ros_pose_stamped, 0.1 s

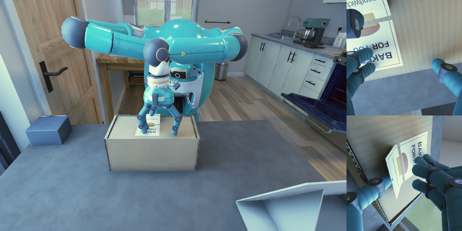R 410 -155 173, 66 -25 -71, 71 -10 70, 26, tips 0 -25 145, 12 19 147, -12 19 147. L 498 -122 160, 5 3 -100, 30 95 5, 80, tips 0 47 146, 12 -50 147, -12 -49 147. Base. Camera 988 -137 498, -86 10 -50, 9 100 4
right_pose: {position: {x: 0.4103, y: -0.1552, z: 0.1733}, orientation: {x: 0.717, y: 0.584, z: 0.191, w: 0.330}}
right_gripper: {position: 0.0262}
right_thumb: {thumb_x: 0.0000, thumb_y: -0.0247, thumb_z: 0.1452}
right_index: {index_x: 0.0115, index_y: 0.0186, index_z: 0.1465}
right_middle: {middle_x: -0.0115, middle_y: 0.0186, middle_z: 0.1467}
left_pose: {position: {x: 0.4978, y: -0.1225, z: 0.1600}, orientation: {x: 0.153, y: 0.988, z: 0.021, w: 0.023}}
left_gripper: {position: 0.0797}
left_thumb: {thumb_x: 0.0000, thumb_y: 0.0472, thumb_z: 0.1456}
left_index: {index_x: 0.0115, index_y: -0.0502, index_z: 0.1467}
left_middle: {middle_x: -0.0115, middle_y: -0.0489, middle_z: 0.1468}
base: {forward: 0.0000, left: 0.0000, turn_left: 0.000}

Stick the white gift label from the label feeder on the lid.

right_pose: {position: {x: 0.4005, y: -0.1538, z: 0.1778}, orientation: {x: 0.721, y: 0.583, z: 0.179, w: 0.328}}
right_gripper: {position: 0.0216}
right_thumb: {thumb_x: 0.0000, thumb_y: -0.0198, thumb_z: 0.1443}
right_index: {index_x: 0.0115, index_y: 0.0193, index_z: 0.1464}
right_middle: {middle_x: -0.0115, middle_y: 0.0187, middle_z: 0.1467}
left_pose: {position: {x: 0.4991, y: -0.1205, z: 0.1505}, orientation: {x: 0.148, y: 0.988, z: 0.038, w: 0.026}}
left_gripper: {position: 0.0779}
left_thumb: {thumb_x: 0.0000, thumb_y: 0.0471, thumb_z: 0.1456}
left_index: {index_x: 0.0115, index_y: -0.0486, index_z: 0.1477}
left_middle: {middle_x: -0.0115, middle_y: -0.0473, middle_z: 0.1468}
base: {forward: -0.0001, left: 0.0001, turn_left: 0.000}
